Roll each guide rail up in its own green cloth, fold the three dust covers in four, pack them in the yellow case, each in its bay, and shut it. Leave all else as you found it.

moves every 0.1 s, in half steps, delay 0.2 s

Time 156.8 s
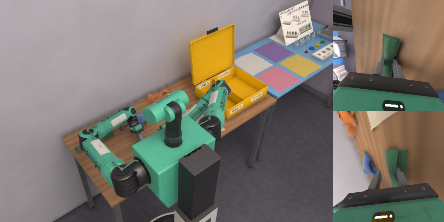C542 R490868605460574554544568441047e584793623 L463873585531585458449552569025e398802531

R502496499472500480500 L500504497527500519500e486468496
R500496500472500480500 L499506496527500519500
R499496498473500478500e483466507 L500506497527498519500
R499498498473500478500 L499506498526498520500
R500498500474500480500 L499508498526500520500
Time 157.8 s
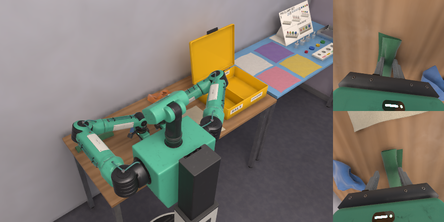C542 R490868605493599510559512420055e576779625 L463875584498600505441495580025e395785531

R500498500473500478500 L499500498527498522500
R499500498473500478500 L497502497526498520500
R497500500474500480500 L497502497527500519500
R500502500474500480500 L497502497528500520500
R499504498473500478500 L497502497527498522500
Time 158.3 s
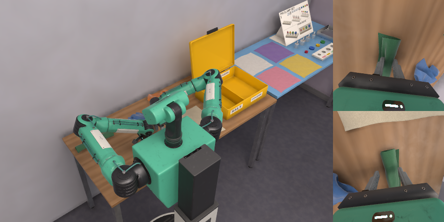C542 R490868606512598483559480421055e568780626 L464874583480594528444465575025e400779535

R500504497473500478497 L499502498527498522500
R500504497474500480500e459516502 L497500500526498520500e538502522
R502504496474502480500 L497500500527498519500
R503504495474500480500 L499498498527500519500
R502502493476500481492 L500496497524500519500e526524514
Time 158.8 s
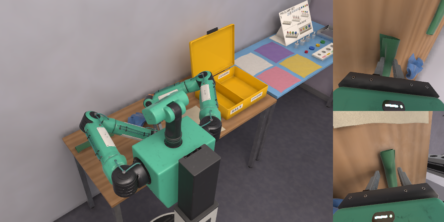C542 R490869606530586459552449431052e557785627 L464873583463578551454437563025e409780540

R503504492485500489500 L499496498516498512500
R505506490496500495493
R506508489
R505508490500500500489
hold
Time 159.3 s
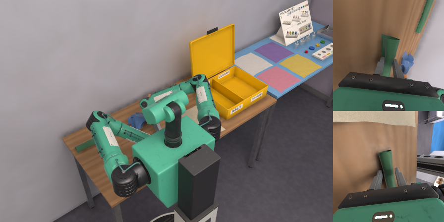C542 R491871605539575447545434439037e553789627 L464873583455566561461424553025e413783542

R500500497
R499500498501500502474
hold
hold
L499498498
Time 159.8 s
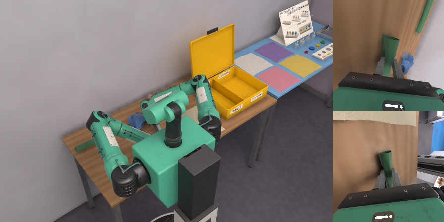C542 R491872604538576447545435439020e553790627 L464873583455566561461424553024e413783542

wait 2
R500498497502498499500 L497496500500498500510
R500498497500496497500 L496494501500498500512
L500494497
L503490492502500499506
L508484488496500495500
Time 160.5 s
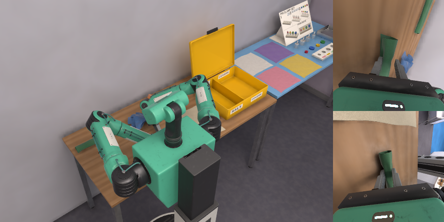C542 R491872604540575448545434440020e552790627 L464872583455565560461424552042e413782542

R502498496503498503500 L511484485491500492511
R500500494511498509500e511486501 L508490488482500486500
R500500494519500515500 L503498492476500481500
R502502496524500519500 L500500494474500480500
R502502496524500519500 L500500497473500478500
